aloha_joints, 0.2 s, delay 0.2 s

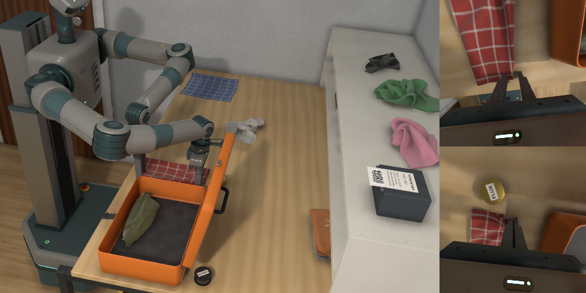R joints 95 39 -106 96 -87 77 -124, 638 -232 14, -1 0 -100, 0 -100 0, 2. L joints 97 -15 -103 95 96 -74 108, 409 -222 21, 0 0 -100, 0 -100 0, 30. Torso joints 589. Base. Camera 884 -1458 1068, -12 81 -57, 98 19 6
[1.700, -0.259, -1.804, 1.655, 1.673, -1.298, 1.887, 0.23, 1.663, 0.679, -1.844, 1.668, -1.519, 1.351, -2.170, 0.02, 0.589, 0.000, 0.000, 0.000]

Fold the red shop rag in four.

[1.716, -0.305, -1.793, 1.584, 1.734, -1.369, 1.858, 0.23, 1.662, 0.679, -1.844, 1.668, -1.520, 1.350, -2.170, 0.00, 0.589, 0.000, 0.000, -0.001]
